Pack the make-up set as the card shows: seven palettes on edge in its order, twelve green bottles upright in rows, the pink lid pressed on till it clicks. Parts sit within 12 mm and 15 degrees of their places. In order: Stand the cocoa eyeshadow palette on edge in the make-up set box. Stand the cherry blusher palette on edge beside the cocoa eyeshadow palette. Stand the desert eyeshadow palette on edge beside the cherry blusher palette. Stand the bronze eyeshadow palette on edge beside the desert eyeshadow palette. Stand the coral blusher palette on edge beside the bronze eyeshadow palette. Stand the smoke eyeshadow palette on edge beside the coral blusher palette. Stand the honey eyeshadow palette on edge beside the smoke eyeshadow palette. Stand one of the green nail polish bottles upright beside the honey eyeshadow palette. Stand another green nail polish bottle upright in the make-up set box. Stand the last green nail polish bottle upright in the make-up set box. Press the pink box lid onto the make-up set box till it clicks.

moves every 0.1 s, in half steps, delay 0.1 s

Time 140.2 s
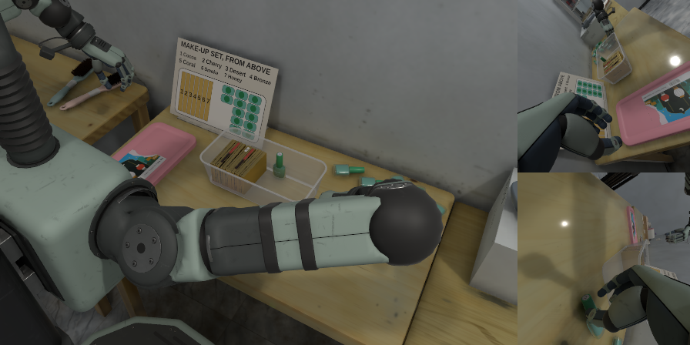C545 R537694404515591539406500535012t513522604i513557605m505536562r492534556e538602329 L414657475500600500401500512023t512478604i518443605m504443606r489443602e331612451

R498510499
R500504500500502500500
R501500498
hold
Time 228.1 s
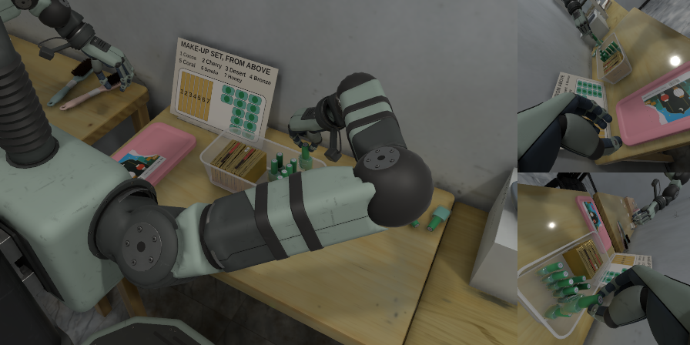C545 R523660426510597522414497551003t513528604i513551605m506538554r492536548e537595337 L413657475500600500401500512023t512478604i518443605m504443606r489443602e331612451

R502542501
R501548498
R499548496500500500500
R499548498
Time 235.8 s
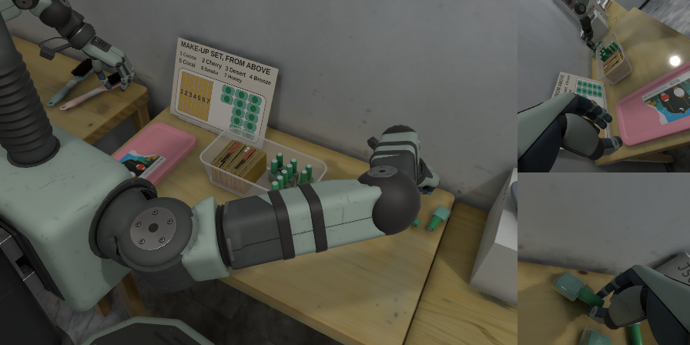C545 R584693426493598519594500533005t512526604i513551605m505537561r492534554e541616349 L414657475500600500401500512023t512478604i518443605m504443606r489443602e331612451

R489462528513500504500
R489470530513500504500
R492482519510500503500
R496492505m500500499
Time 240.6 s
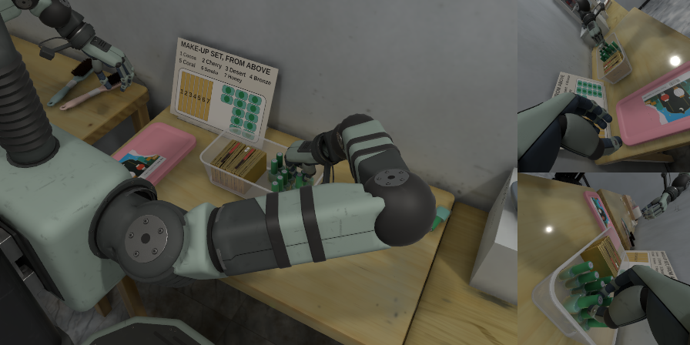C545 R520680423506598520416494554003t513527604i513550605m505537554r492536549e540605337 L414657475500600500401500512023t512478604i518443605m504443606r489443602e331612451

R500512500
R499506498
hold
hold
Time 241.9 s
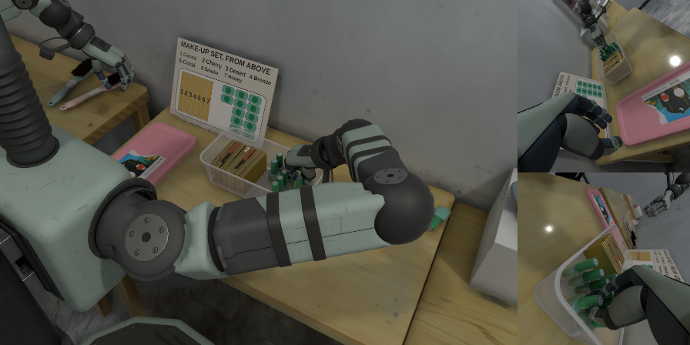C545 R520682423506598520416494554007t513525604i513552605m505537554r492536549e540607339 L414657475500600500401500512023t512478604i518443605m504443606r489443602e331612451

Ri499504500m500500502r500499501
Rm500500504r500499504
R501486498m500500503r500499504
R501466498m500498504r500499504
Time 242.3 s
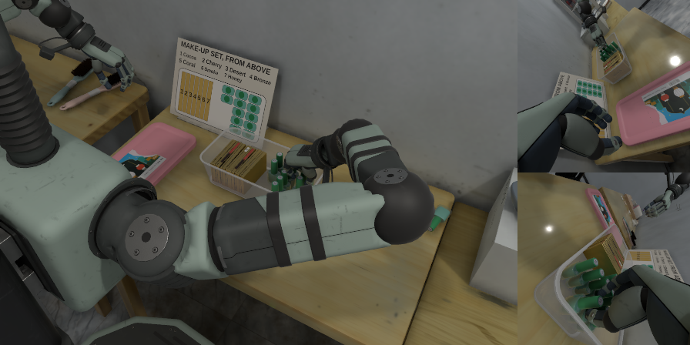C545 R520682423506598520416494554013t512522604i513557605m505537557r492535551e540607339 L414657475500600500401500512023t512478604i518443605m504443606r489443602e331612451

R510452495501502498500m500499503r500499503e496486486
R528448490500504494500m500499503e496484478
R555462483501506490500e496488478
R580484476501508490500m500500502r500500501e498496479
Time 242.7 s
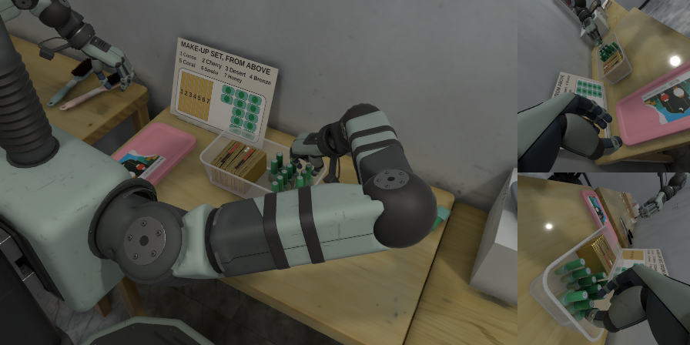C545 R525672422510597521417497556012t512521604i512557605m506535560r492534555e539604336 L413657475500600500401500512023t512478604i518443605m504443606r489443602e331612451

R597500471501508490500m500501501
R601504470501508490500m500501501
R600504472501508490500
R598504471501508490500m500501501
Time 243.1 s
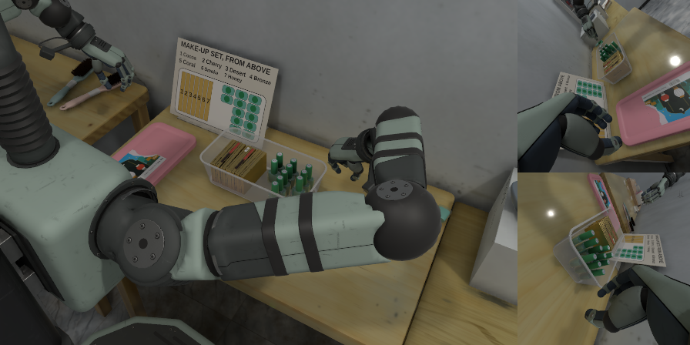C545 R546672417518596521421502561013t512521604i512557605m506536561r492534555e539603331 L414657475500600500401500512023t512478604i518443605m504443606r489443602e331612451

R598504471502508488500
R598504471502510488500
R598504471501510490500
R598504471501508490500
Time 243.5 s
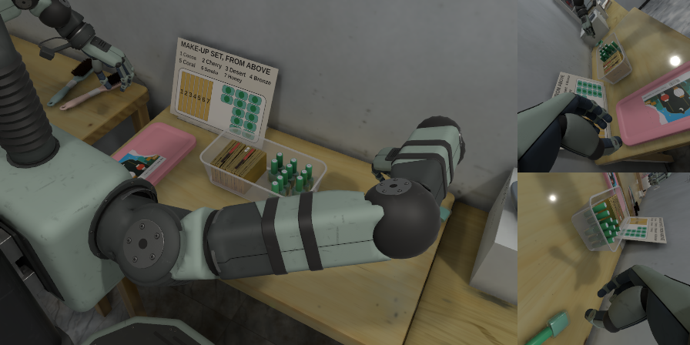C545 R569673411527594520425507566013t512521604i512557605m506537562r492534555e539603332 L414657475500600500401500512023t512478604i518443605m504443606r489443602e331612451

R587514474502508488500
R568534481500508487500
R541554487500508487500
R517568493501508490500e509542497
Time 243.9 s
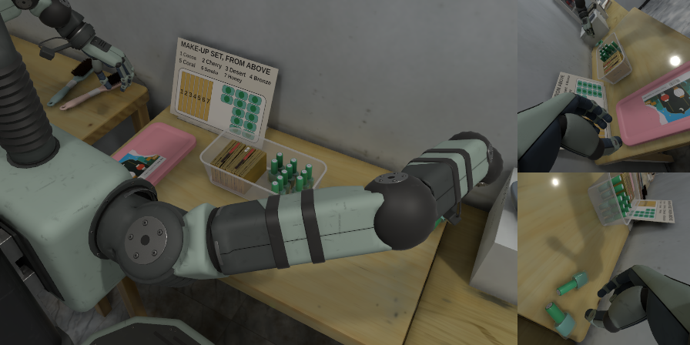C545 R586679406536591519430513570013t512521604i512557605m506537562r492534555e540606337 L414657475500600500401500512023t512478604i518443605m504443606r489443602e331612451

R501556496502508492500
R499526498
hold
hold
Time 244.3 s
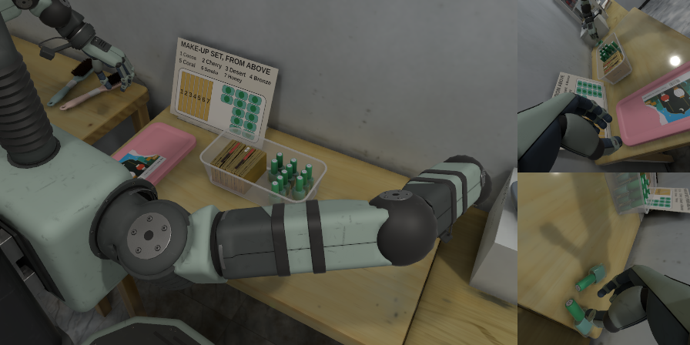C545 R588688405541590518434516573013t512521604i512557605m506537562r492534555e541612335 L414657475500600500401500512023t512478604i518443605m504443606r489443602e331612451

hold
hold
R505510491500490500500
R513522483500482500500
R515528484500482500500
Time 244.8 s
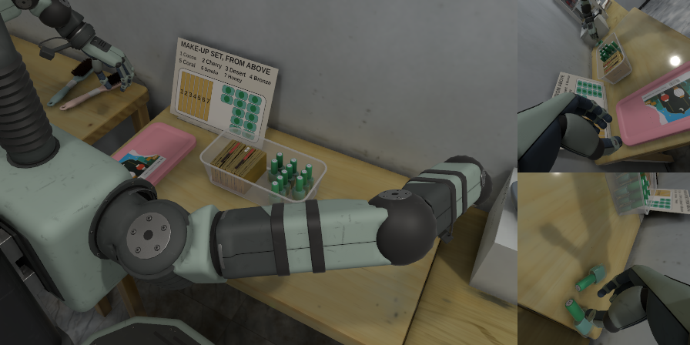C545 R588689405540590519432516571013t512521604i512557605m506537562r492534555e541612336 L414657475500600500401500512023t512478604i518443605m504443606r489443602e331612451

R510528488500488500500
R504524493501494498500
R499520496
R499512498500500500500
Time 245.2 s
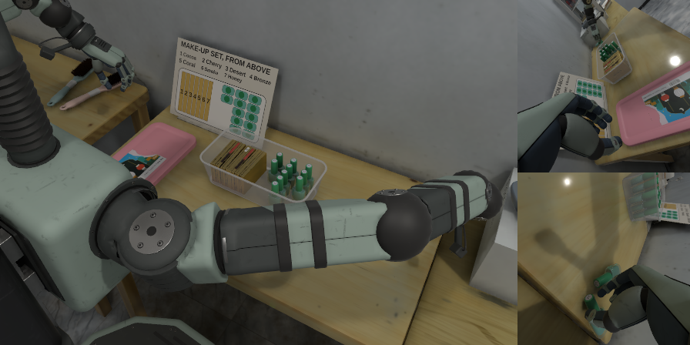C545 R591695403538590523425516564013t512521604i512557605m506537562r492534555e542616339 L414657475500600500401500512023t512478604i518443605m504443606r489443602e331612451

hold
hold
Rt500502500i500498500
Rt500505500i500495500
Ri501495500
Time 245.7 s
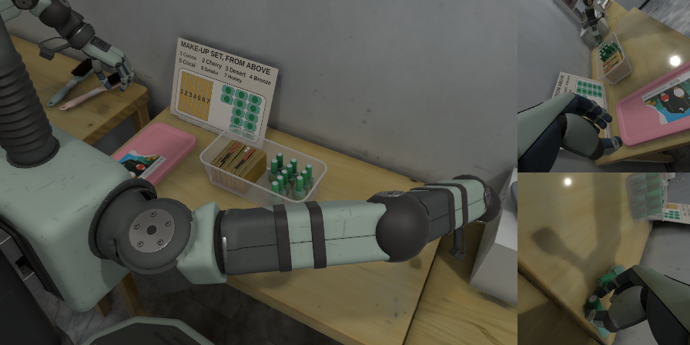C545 R591697403538590523425516564012t512522604i512556605m506537562r492534555e542617340 L414657475500600500401500512023t512478604i518443605m504443606r489443602e331612451

Rt500504500i501494500
R499500498t500504500i501494500
Rt500500501i501494500
Rt500501499i500498499
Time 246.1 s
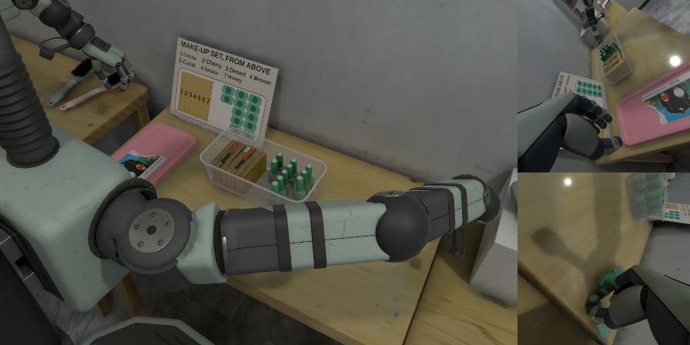C545 R590697403538590523425516564006t513526605i513551606m506537562r492534555e542617340 L414657475500600500401500512023t512478604i518443605m504443606r489443602e331612451

Rt500501499i500499499m500500499r500500499
hold
hold
hold
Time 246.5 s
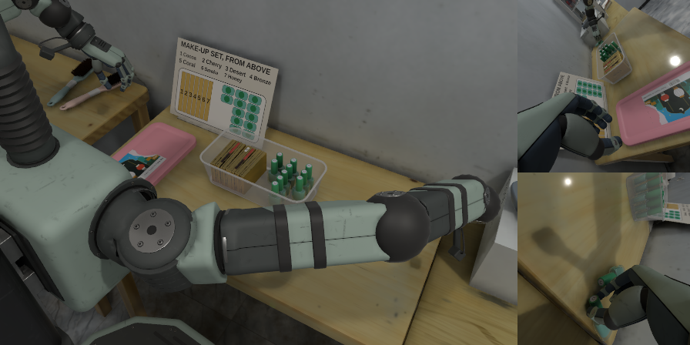C545 R591697403538590523425516564006t512525604i513551605m506537562r492534555e542617340 L414657475500600500401500512023t512478604i518443605m504443606r489443602e331612451

R501482502506498495500
R502466507511496491500
R504458514514496488500
R508458521514498488500
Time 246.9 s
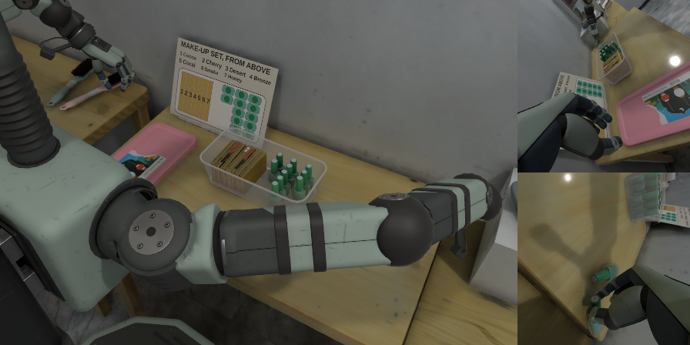C545 R591693404542587528425516564006t512525604i513551605m506537561r492534555e542616337 L414657475500600500401500512023t512478604i518443605m504443606r489443602e331612451

R510462528514498488500
R512470531514496488500
R507482519509498492500m500500499
R503492505
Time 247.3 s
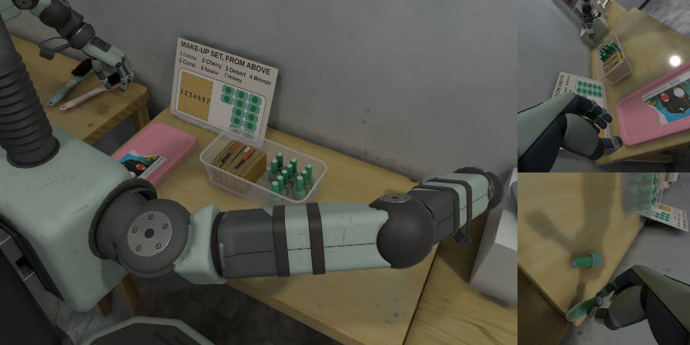C545 R594685410548579537425516564006t512525604i513551605m506537561r492534555e542614336 L414657475500600500401500512023t512478604i518443605m504443606r489443602e331612451

hold
hold
hold
Rt501502500
R496500499
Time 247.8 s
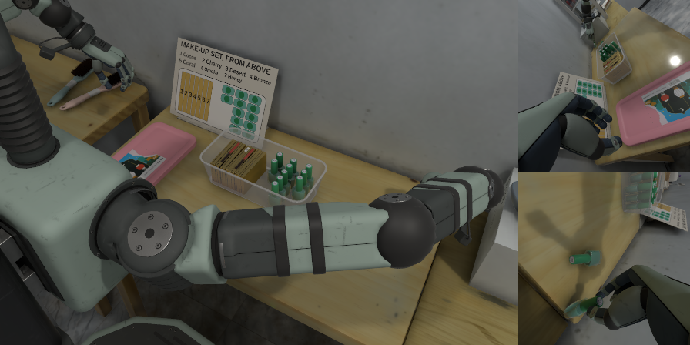C545 R594685410549579537425516564006t512525604i513551605m506537561r492534555e542614336 L414657475500600500401500512023t512478604i518443605m504443606r489443602e331612451

hold
R498498499t500501500
hold
hold
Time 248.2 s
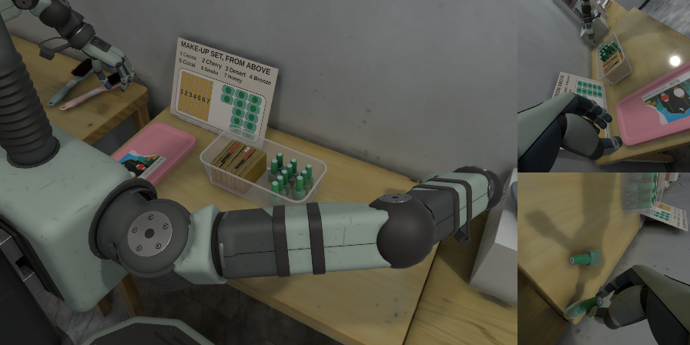C545 R594685410549579537425516564006t513525605i513551606m506537561r492534555e542614336 L414657475500600500401500512023t512478604i518443605m504443606r489443602e331612451

hold
R498496499t500506499i500496499r500500499
R498490499t500507498i501495498m500500497r500500498
R496464499t500508498i501493498
R497438497r500500498
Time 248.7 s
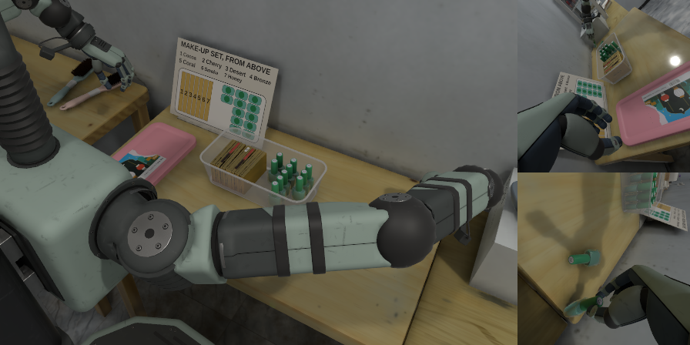C545 R594684410549579537425516564005t513527605i513551605m506537560r492534554e542614336 L414657475500600500401500512023t512478604i518443605m504443606r489443602e331612451

R499424498494496505500m500500497r500500498
R498424499488492511500r500500498
R489424501488492513500i501492498r500500498
R474430503488492513500t501509497i502491497m500500498r500501498
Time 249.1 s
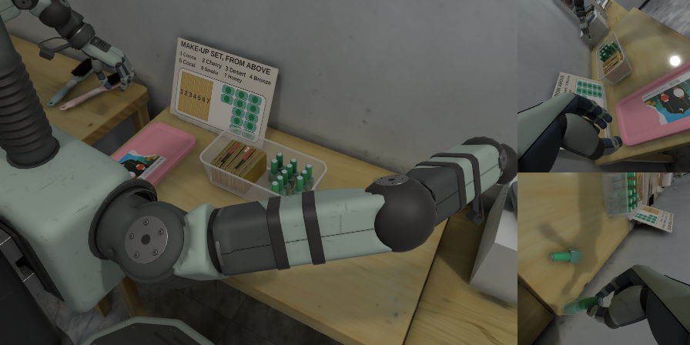C545 R594670410544582536422515561004t513527604i513550605m506537556r492534551e540606338 L414657475500600500401500512023t512478604i518443605m504443606r489443602e331612451

R444452504486492512500t501507498i501493498
R415476506486492512500r500501499
R400490507488492513500r500501499
R397494509488490513500t500508498i501492498
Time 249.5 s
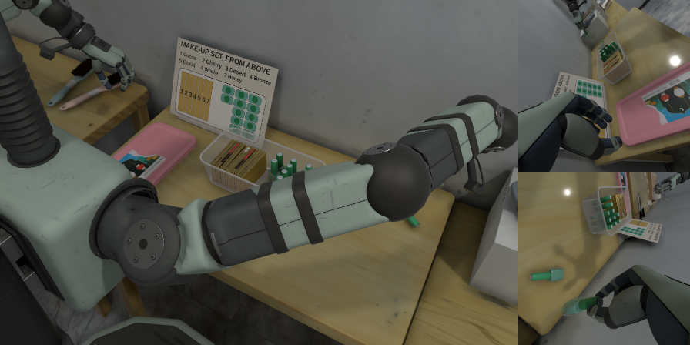C545 R583660412534589529417514555004t513527604i513550605m506537554r492535549e537597340 L414657475500600500401500512023t512478604i518443605m504443606r489443602e331612451

R399496509485490514500t501510497i502491497r500501499
R399496509485490514500t501511496i502489496m500501499r500501499
R399494509488492513500t501510497i502491497r500501499
R399494509488492513500t500506498i500494498
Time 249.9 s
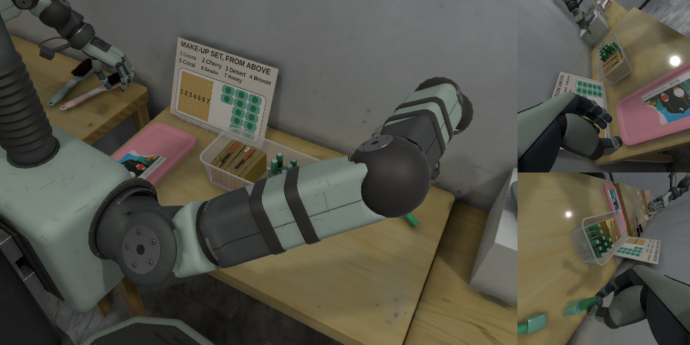C545 R560659413523595522413510547004t513527604i514550605m506537554r492536548e535592338 L414657475500600500401500512023t512478604i518443605m504443606r489443602e331612451

R400494507488490513500
R399494509488490513500m500499501r500499501
R399496509485492514500
R402498508485492514500
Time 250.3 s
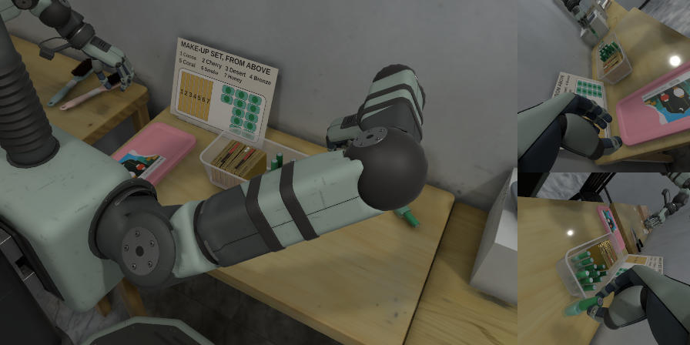C545 R538658415513598514409506541005t513527604i513550605m506538554r492536548e533589338 L414657475500600500401500512023t512478604i518443605m504443606r489443602e331612451

R412504507488490513500
R429510506490492514500
R460508502493496508500
R485502500497498503500
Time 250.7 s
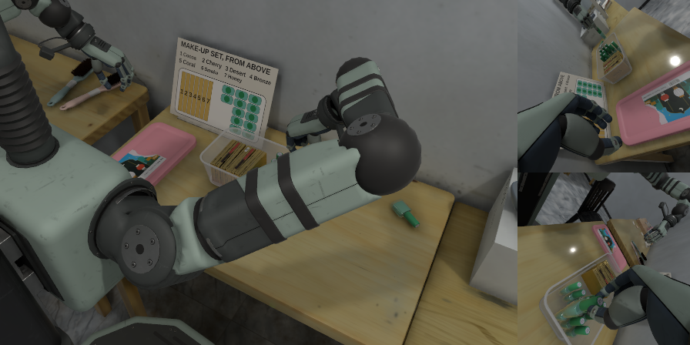C545 R519659417503600504406501535004t513527604i513550605m506537554r492535549e533589343 L413657475500600500401500512023t512478604i518443605m504443606r489443602e331612451

hold
hold
hold
hold
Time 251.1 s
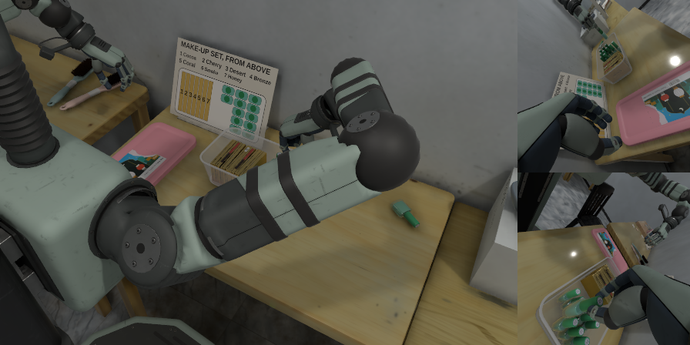C545 R517660417501600503406500534004t513527604i513550605m506537554r492535549e533589344 L414657475500600500401500512023t512478604i518443605m504443606r489443602e331612451

hold
R503498497
hold
hold
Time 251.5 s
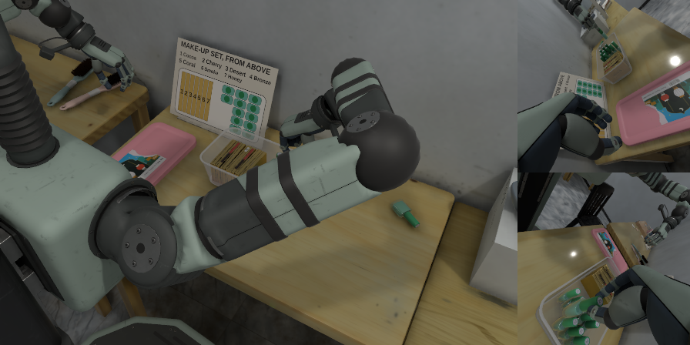C545 R517660417501600503406500534004t513527604i513550605m506537554r492535549e533589344 L414657475500600500401500512023t512478604i518443605m504443606r489443602e331612451

hold
R500520500505494506500
R499540502506490508500
R502554501505494506500
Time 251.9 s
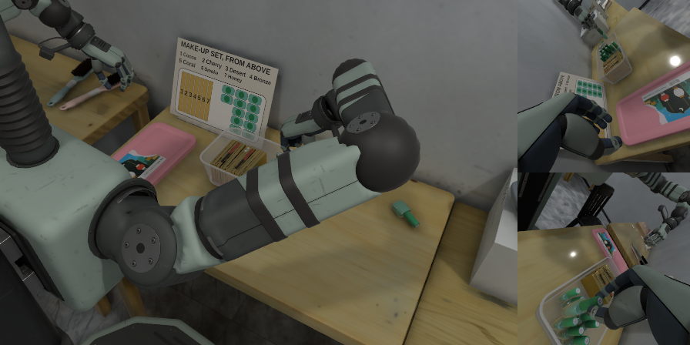C545 R517661417500600504405499532004t513527604i513550605m506537554r492535549e533590344 L413657475500600500401500512023t512478604i518443605m504443606r489443602e331612451

R501556498
R499556498
R499554498
R501544502
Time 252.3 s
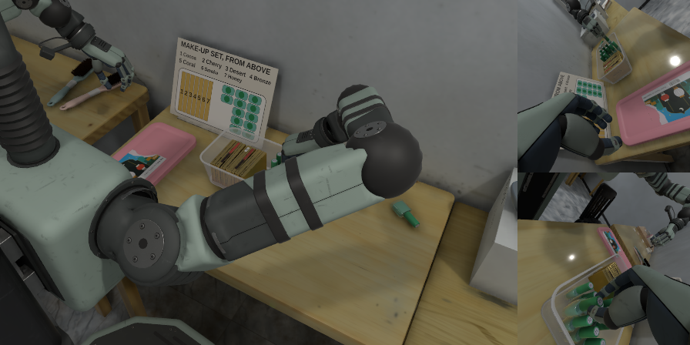C545 R517673418497600506405495530004t513527604i513550605m506537554r492535549e536595347 L414657475500600500401500512023t512478604i518443605m504443606r489443602e331612451

R502532507
R501520504
R498512499
R499504498
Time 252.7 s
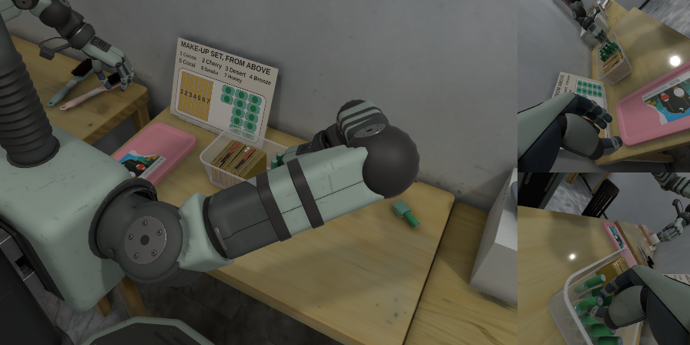C545 R517681419497600506405495530004t513527604i513550605m506537554r492535549e537599350 L414657475500600500401500512023t512478604i518443605m504443606r489443602e331612451

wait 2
Rt501505499i501495499
Rt500502500i500498500
Rt500499500i500501500
hold
Rt500499500
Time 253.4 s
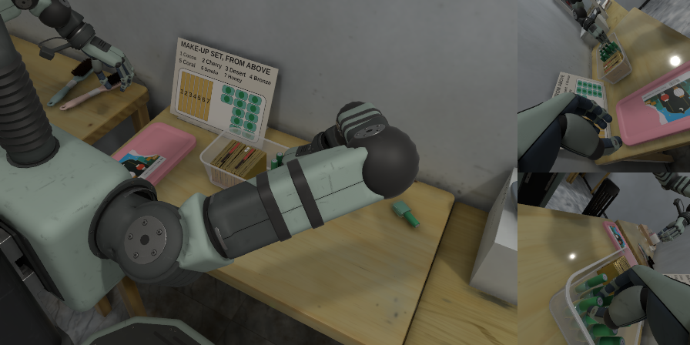C545 R517682419497600506405495530006t512525604i513551606m506537554r492535549e537599350 L414657475500600500401500512023t512478604i518443605m504443606r489443602e331612451

Rt500499500i500501500
Rt500497500i499503500
Rt500496500i499504500
Ri499505500m500500502r500499501
Rt500499500i500503500m500498503r500499504
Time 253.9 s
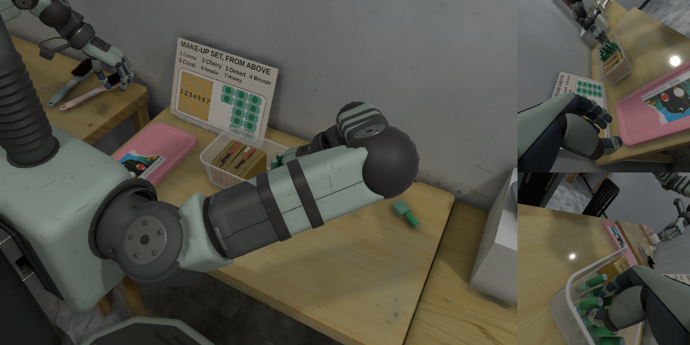C545 R517682419497600506405495530011t512522604i512555606m506537554r492535549e537599350 L414657475500600500401500512023t512478604i518443605m504443606r489443602e331612451

Rm500498504r500499505
Rm500498503r500499505
R500496500m499500502
R498478499m499500502r500500502
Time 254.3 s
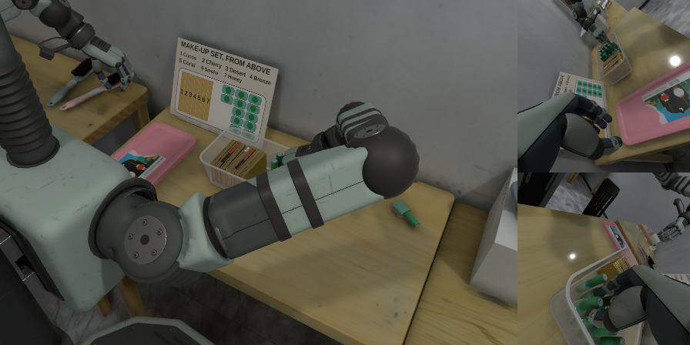C545 R517682419497600506405495530012t512522604i513557606m506535559r492534554e537599350 L414657475500600500401500512023t512478604i518443605m504443606r489443602e331612451

R501458496499504502500
R514454494498526506500
R532460491498550512500m500501501
R553476485500562515500e516534425
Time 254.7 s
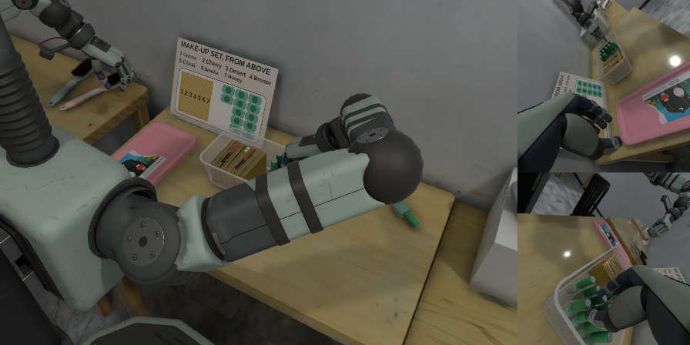C545 R519674418495600506410493542012t512522604i513557606m505535560r492534555e537597346 L413657475500600500401500512023t512478604i518443605m504443606r489443602e331612451

R566488482499564516500m500501501e513538429
R575498481497562516500m500501501e508536438
R579502480498562514500m500501501e505536443
R579504480498564514500m500501501
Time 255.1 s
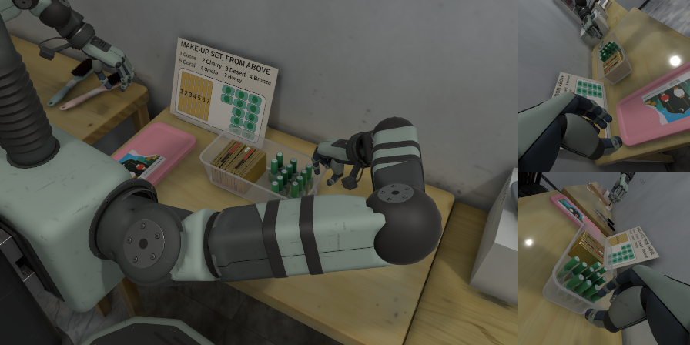C545 R534672415487599508440485579012t512522604i513557606m505536561r492534555e539604331 L414657475500600500401500512023t512478604i518443605m504443606r489443602e331612451

R579502480500562515500
R579502480500562515500m500500501
R579502480498564514500
R577502481498564514500
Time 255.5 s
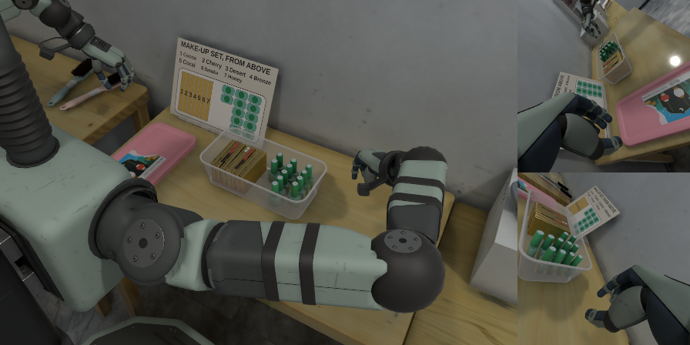C545 R551673411481597515486482597013t512522604i513557606m505536562r492534555e539611320 L414657475500600500401500512023t512478604i518443605m504443606r489443602e331612451

R577504481498562514500
R577504479498562514500
R577504479498564512500
R570510481498564512500
